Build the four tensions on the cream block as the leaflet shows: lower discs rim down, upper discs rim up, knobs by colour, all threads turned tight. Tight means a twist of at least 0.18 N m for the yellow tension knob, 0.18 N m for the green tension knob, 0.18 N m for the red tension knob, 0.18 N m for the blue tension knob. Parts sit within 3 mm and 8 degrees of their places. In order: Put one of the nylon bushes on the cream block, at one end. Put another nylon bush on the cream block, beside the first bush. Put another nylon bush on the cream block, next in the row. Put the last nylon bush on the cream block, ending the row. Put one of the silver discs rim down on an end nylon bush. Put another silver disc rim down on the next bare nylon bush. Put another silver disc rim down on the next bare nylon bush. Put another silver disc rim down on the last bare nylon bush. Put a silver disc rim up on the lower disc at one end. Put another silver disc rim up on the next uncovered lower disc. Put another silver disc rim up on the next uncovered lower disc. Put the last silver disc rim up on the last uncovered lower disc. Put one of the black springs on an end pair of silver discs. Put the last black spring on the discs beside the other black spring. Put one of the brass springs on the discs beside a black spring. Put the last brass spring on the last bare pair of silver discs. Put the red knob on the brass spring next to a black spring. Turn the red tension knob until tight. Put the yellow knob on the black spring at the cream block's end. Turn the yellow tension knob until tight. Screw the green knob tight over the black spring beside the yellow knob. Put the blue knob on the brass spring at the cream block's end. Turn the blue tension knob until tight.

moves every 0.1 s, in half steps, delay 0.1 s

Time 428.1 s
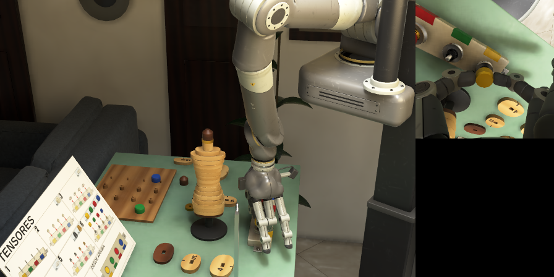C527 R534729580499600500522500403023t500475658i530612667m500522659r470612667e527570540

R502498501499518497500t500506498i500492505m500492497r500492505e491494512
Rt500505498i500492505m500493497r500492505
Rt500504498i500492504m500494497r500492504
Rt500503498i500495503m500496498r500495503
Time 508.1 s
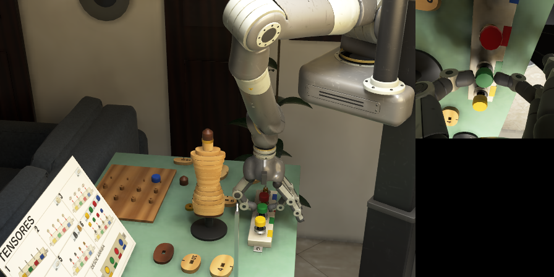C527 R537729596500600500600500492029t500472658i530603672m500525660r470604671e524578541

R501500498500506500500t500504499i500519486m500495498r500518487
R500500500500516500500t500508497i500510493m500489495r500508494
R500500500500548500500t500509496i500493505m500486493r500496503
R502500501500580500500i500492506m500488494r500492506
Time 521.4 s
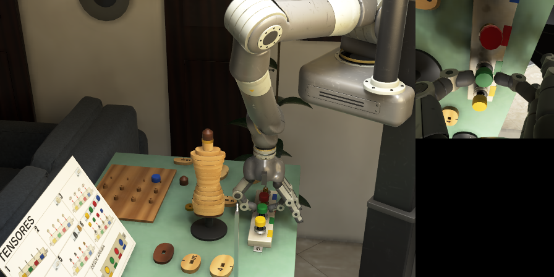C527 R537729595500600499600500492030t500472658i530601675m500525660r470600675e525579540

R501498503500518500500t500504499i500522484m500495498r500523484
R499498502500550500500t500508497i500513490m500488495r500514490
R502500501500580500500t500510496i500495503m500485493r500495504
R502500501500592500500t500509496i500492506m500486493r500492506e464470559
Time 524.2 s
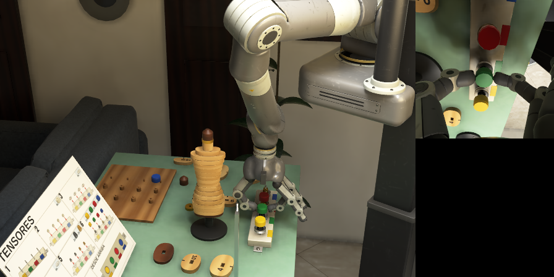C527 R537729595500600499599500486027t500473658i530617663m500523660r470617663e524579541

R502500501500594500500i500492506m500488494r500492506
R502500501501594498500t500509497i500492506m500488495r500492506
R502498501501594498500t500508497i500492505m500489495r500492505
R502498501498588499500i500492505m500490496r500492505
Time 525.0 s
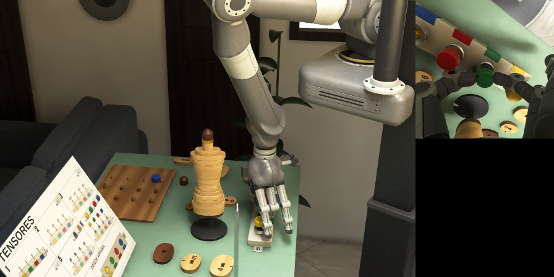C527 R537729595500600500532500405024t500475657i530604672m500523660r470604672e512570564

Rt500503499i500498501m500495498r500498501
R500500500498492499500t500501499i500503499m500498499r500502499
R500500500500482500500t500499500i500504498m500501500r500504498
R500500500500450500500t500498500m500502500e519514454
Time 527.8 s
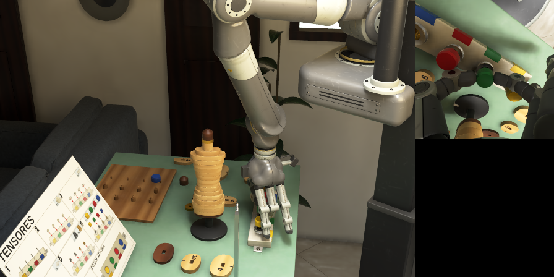C527 R537729595500600500533500405024t500475658i530607670m500523660r470598675e512570564

R500500500500452500500t500498500m500501500r500504498
R500500500500422500500t500498500
R500500500500410500500
R500500500499408502500m500500499
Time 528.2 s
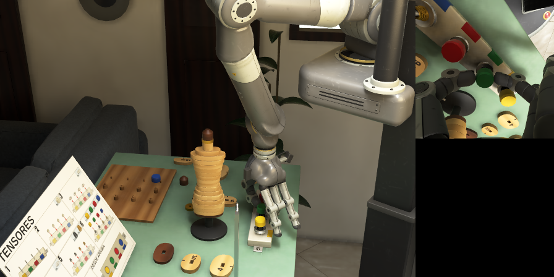C527 R537729596500600500563500423028t500473658i530608671m500525660r470601673e515572556

R500500500499408502500
R500500500502416501500e547534430
R501500498500448500500t500499499
hold
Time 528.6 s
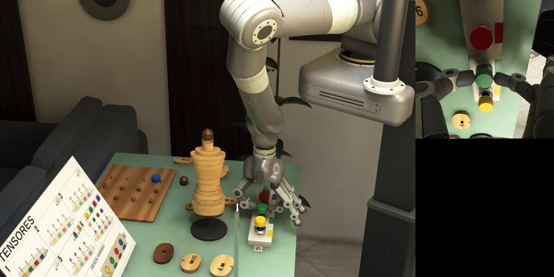C527 R537729596500600500598500481028t500472658i530607671m500524659r470602673e524578541

Rt500500499
hold
Rt500504501i500517486m500498501r500523484
R500500500502506501500t500504500i500516487m500496499r500521485
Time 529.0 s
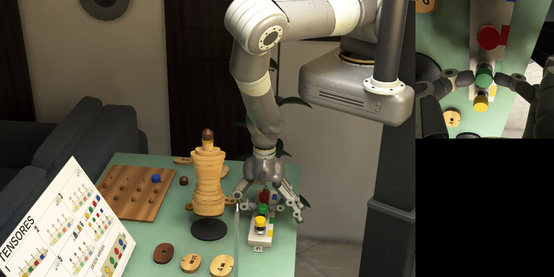C527 R537729595500600500599500488029t500472657i530607671m500524659r470602673e525579540

R499500502500516500500t500508497i500512491m500488495r500512492
R502500501500546500500t500510496i500502499m500485493r500494504
R502500501500576500500t500509496i500496503m500487494r500492506
R500498500500590500500t500509496i500492506r500492506
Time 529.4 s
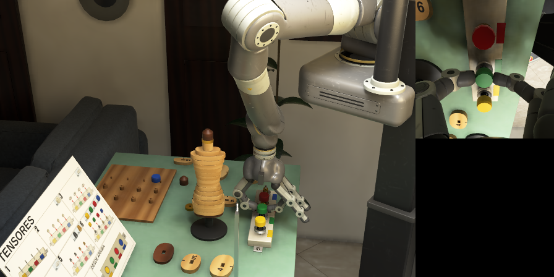C527 R537729595500600500596500471024t500474657i530619662m500521659r470618662e523577543

R499498502500592500500t500508497i500493505m500489496r500492505
R501498503500592500500t500507497m500490496r500492505
R502498501500584500500t500506498i500499500m500491497r500492505
R502500501498552499500t500505498i500501499m500493497r500492505
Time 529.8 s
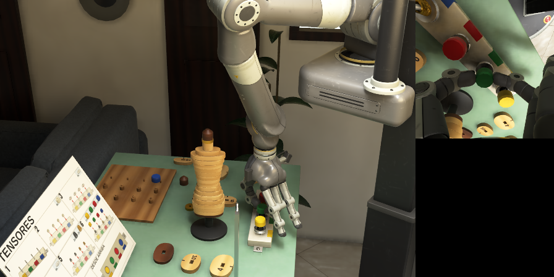C527 R537729595500600500554500416024t500475657i530607671m500522659r470608669e515571558

Rt500504498m500494497r500492504
Rt500503499m500495498r500493503
Rm500495498r500495502
Rt500502499i500504498m500496499
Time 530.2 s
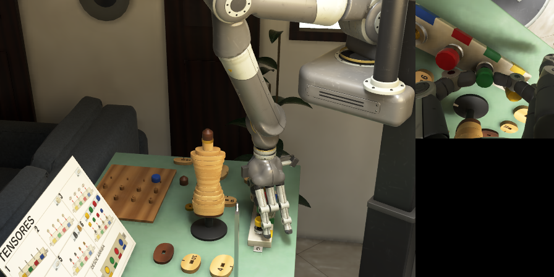C527 R537729595500600500533500405024t500475657i530604673m500522660r470598675e512570564

R502500501500494500500t500501500i500501499m500499500r500501500
R502500501500482500500t500499500i500501500m500501500r500503499
R502500501500450500500t500498500i500499501m500502500
R500500500500418500500
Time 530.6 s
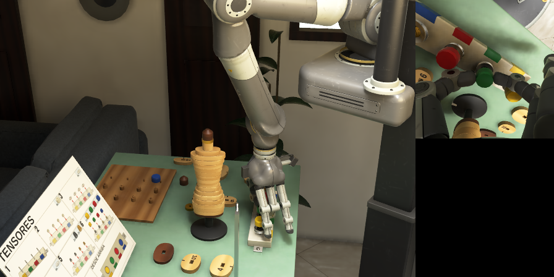C527 R537729595500600500538500407026t500474658i530604672m500523660r470598675e513570563

R500500500501406503500e538526418
R500500500501404503500t500499500i500502499r500503498e545536416
R500500500500404500500
R498500499500412500500
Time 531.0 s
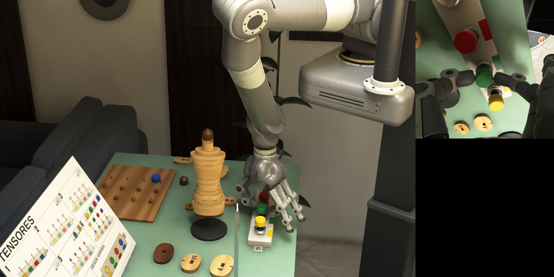C527 R537729596500600500588500452029t500472658i530605673m500525660r470600674e520575547

R500500500499448502500e531526456
R501500498499484502500
hold
hold
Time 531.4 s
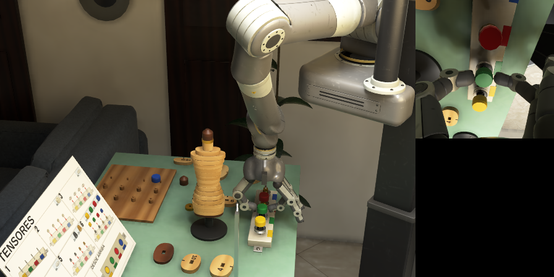C527 R537729595500600499600500492029t500472658i530607671m500525660r470602673e526580539

Rt500501500i500516488m500496500r500523484
Ri500518486m500495500
Ri500516487
Rt500503499m500496498r500506495
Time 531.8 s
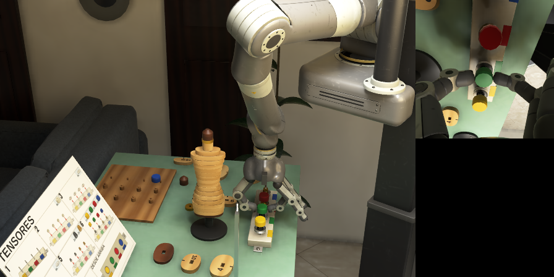C527 R537729595500600499600500492027t500472658i530616664m500523660r470618663e526580538

Rt500510496i500500499m500486493r500496503
Rt500517492i500496504m500477486r500493506
Rt500518491i500493506m500474484r500492506
Rt500518491i500493505m500474484r500492506
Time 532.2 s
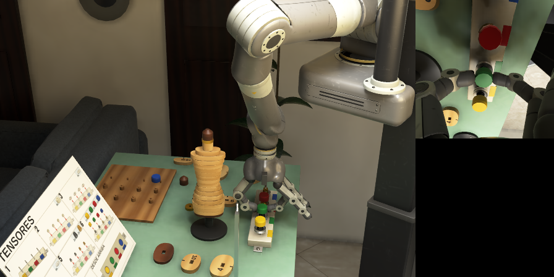C527 R537729595500600499600500492023t500474657i530619662m500521659r470620660e526580538

Ri500493505r500492506
Ri500493505r500492505
Ri500492505r500492505
Rr500492505
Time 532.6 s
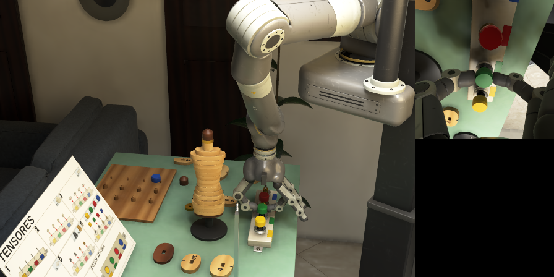C527 R537729595500600499600500492022t500475657i530611668m500521659r470611667e526580539

Rr500492505
R502498501502514501500i500496502r500492505
R502498501502538501500i500496502r500492504
R502498501500554500500
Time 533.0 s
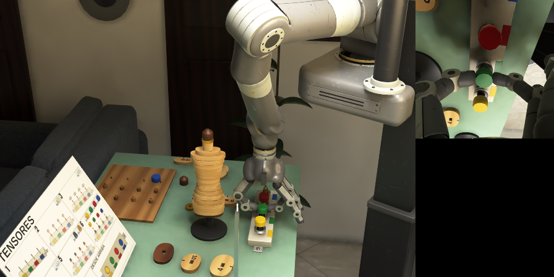C527 R537729595500600500599500487022t500475657i530604672m500521659r470602673e525580539

R502498501500560500500i500496502
R499498502500560500500i500496502r500497501
R501498503499560502500
R501498503499560502500i500497501
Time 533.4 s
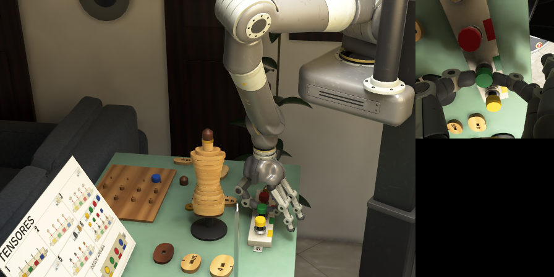C527 R537729595500600500585500447022t500475657i530600674m500521659r470596676e519575549

R501498503500560500500
R501498503500546500500i500497501m500473484
R499498502500522500500
hold
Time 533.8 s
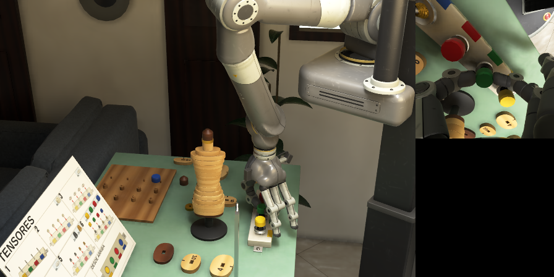C527 R537729595500600500556500417022t500475657i530596676m500521660r470594676e515572558

hold
R501498503500526500500
R501498503500548500500
R501498503500534500500
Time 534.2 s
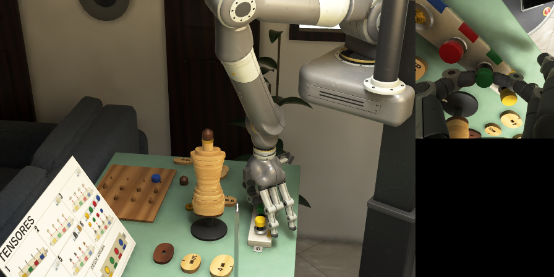C527 R537729595500600500547500412022t500475657i530595676m500521660r470594676e513571560

hold
R501498503501504503500
hold
hold
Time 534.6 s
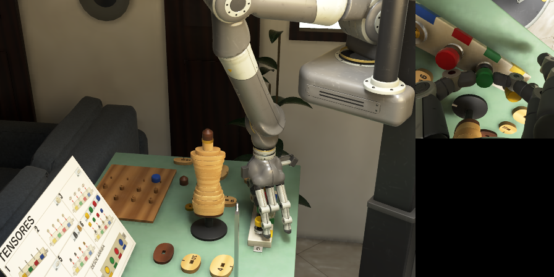C527 R537729595500600500534500406022t500475657i530595676m500521660r470594676e512570563

Rt500512494m500478488
Rt500504498m500492497
Rt500499500m500500501
Rt500498500m500502500
Rt500497500m500502500
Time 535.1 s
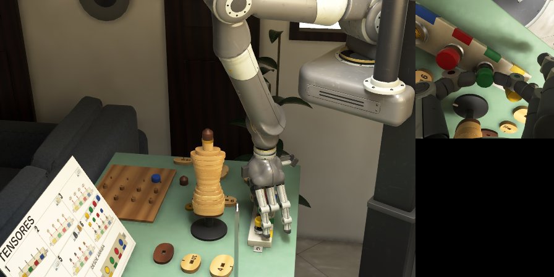C527 R537729595500600500533500406025t500474657i530595676m500523661r470594676e512570563

R500500500
hold
Rm500500499
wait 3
Rt500501500
hold
hold
R500500500500494500500
R500500500500484500500
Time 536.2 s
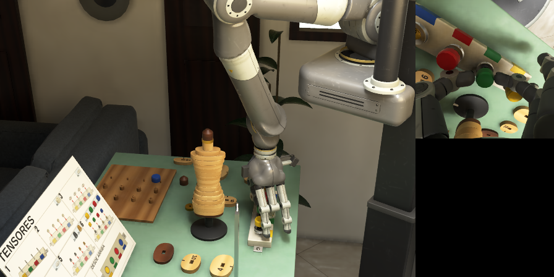C527 R537729595499600500533500406029t500473657i530595676m500525660r470594676e512570563

R500500500500454500500e516510461
R500500500500424500500
R500500500500412500500
R500500500500416500500
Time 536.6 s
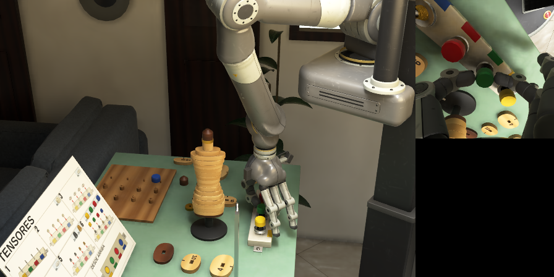C527 R537729595500600500563500423029t500473657i530595676m500525660r470594676e516572555

R500500500500448500500
hold
hold
hold
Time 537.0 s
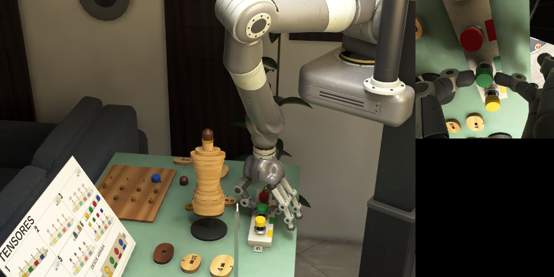C527 R537729596500600500589500454029t500473657i530595676m500525660r470594676e520575547

Rt500504500i500529481m500496500r500530481
hold
Rt500500501i500525483m500495500
Rt500502499i500508493m500495498r500508493
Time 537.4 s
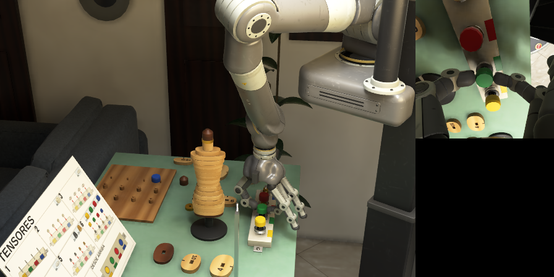C527 R537729596500600500589500453026t500474658i530615665m500524660r470615665e520575547

Rt500509495i500497503m500485492r500497503
Rt500516492i500492506m500476486r500492506
Rt500517491m500475484
Rt500518492i500492506m500474485r500490508
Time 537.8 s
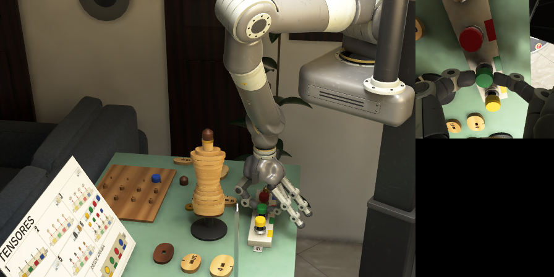C527 R537729596500600500588500453023t500475657i530620661m500522659r470621660e520576547

Rt500517492i500492505r500495504
Ri500492505r500498502
Ri500492505r500498501
R501498498500502500500i500492505
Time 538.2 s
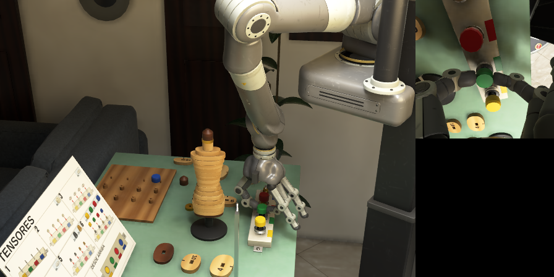C527 R537729596500600500588500453023t500476657i530610668m500522659r470610669e520576547

R501498498500520500500i500492505
R501500498500540500500i500492504
R501500498500548500500i500491504e487490523
R501498498502546501500
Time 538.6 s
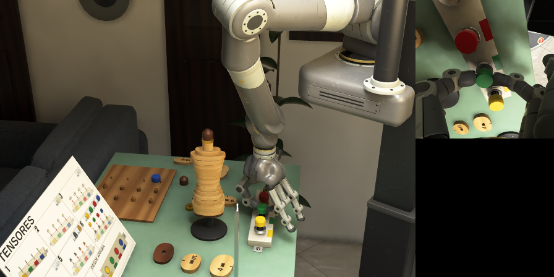C527 R537729596500600500581499441023t500476657i530601673m500522659r470604673e518574551

R500498500502530501500
hold
hold
hold
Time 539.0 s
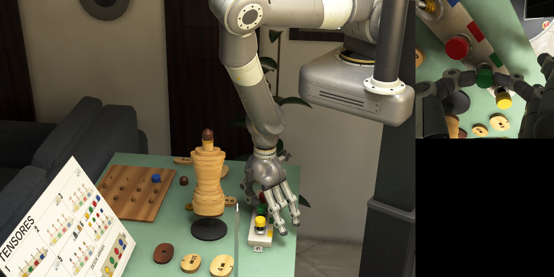C527 R537729596500600500566500425022t500476657i530595676m500522659r470603673e517573553

Rt500509496m500486494r500502499
Rt500500499m500499500r500501500
Rt500498500m500501500
R497500497t500497500m500502500
Rt500497500m500503500r500499501
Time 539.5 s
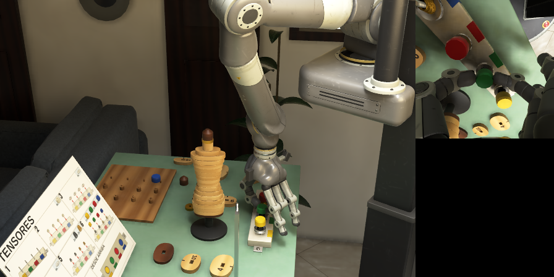C527 R537729596500600500566500425026t500474658i530595676m500523660r470603673e517573553

Rt500495501i500509496m500505500r500506496
Rt500495501i500516492m500505500r500513491
Rt500497500i500521488m500503500r500511492
Rt500499500i500519488r500511492
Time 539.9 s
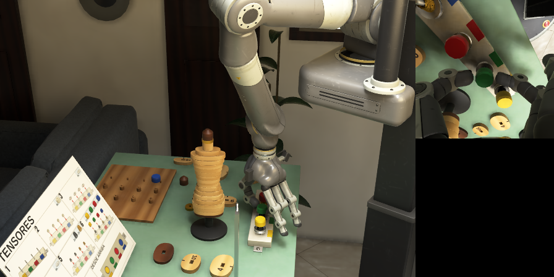C527 R537729595500600500566500425035t500469658i530605671m500528660r470611668e517573553

Ri500514489r500510492
Ri500509493r500509492
Ri500505495
R501490503r500503497
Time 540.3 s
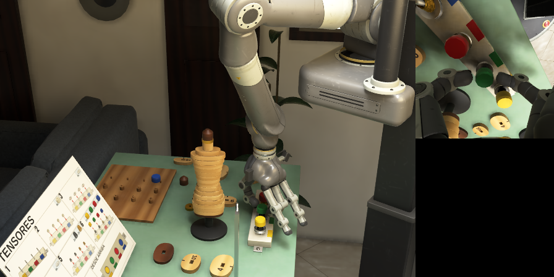C527 R537729595500600500566500425036t500469658i530623659m500529660r470621660e517573553

R501472503500498500500r500505496
R497464508500488500500i500504496r500505496
R496468518500476500500i500505496r500505496
R492478529500464500500
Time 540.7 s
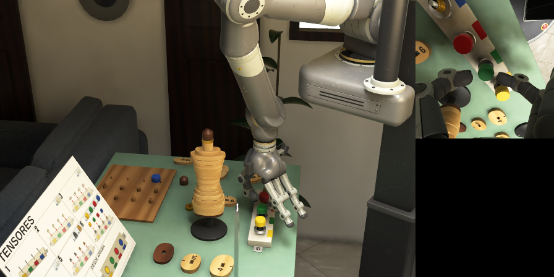C527 R537723597500600500571500429036t500469658i530620661m500529660r470624658e518568554

R487486536500454500500i500505496
R486492540500448500500i500502498
R484498539500446500500
R483500541500446500500
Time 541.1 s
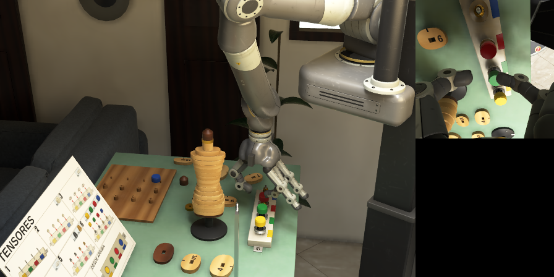C527 R534720605500600500591500459036t500469658i530624658m500529660r470625657e517567555

R481502542500446500500
R479502541499446502500
R479504539499446502500
R476504536500446500500
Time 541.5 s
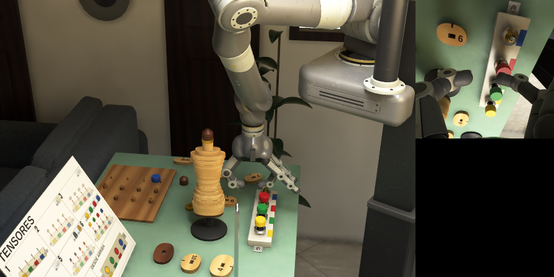C527 R530721614500600499600500501036t500469658i530623659m500529660r470625657e515572556

R474504537502446501500
R472502537502446501500
R470502536500446500500
R464502534499446502500
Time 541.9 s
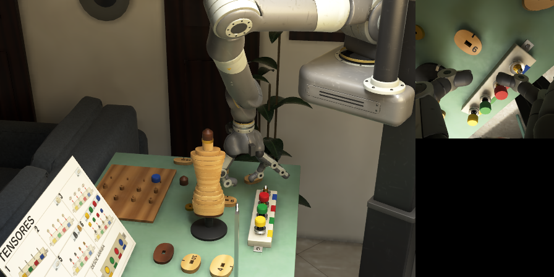C527 R524722622500600500591500542036t500469658i530623659m500529660r470625657e513577558

R463502533499446502500e491520512
R461504533500446500500
R458504529500446500500
R455504531502446501500
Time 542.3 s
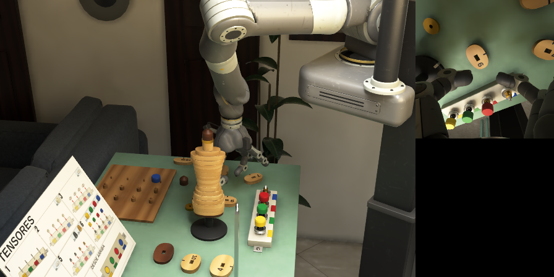C527 R515722629500600499565500576036t500469658i530623659m500529660r470625657e511581561

R451504529502446501500
R450504527500446500500
R448504526500448500500e490512522
R448506526499446502500e491516520
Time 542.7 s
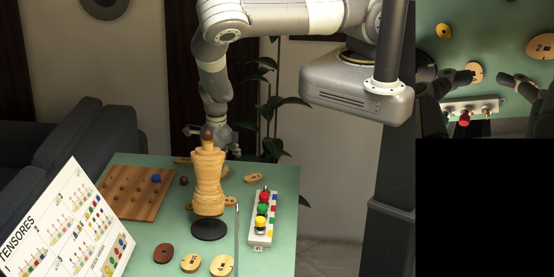C527 R504723635500600500527500596036t500469658i530623659m500529660r470625657e509583566

R447506523499446502500
R444504525500446500500
R444504525502446501500
R445506523501446503500
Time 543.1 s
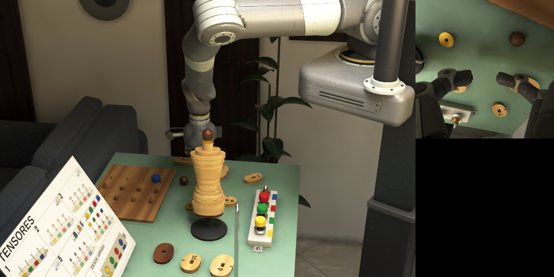C527 R492725641500600500485500599036t500469658i530623659m500529660r470625657e506586572

R446506521499446502500e491516524
R445504523500446500500e492514529
R445504523500446500500e491510531
R445504523500446500500
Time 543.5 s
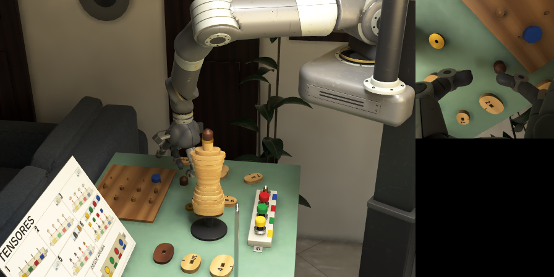C527 R479726646500600500445500584036t500469658i530623659m500529660r470625657e504588578

R443504522501448503500
R446508521501448503500
R445504523499446502500
R448506522500448500500e493520536
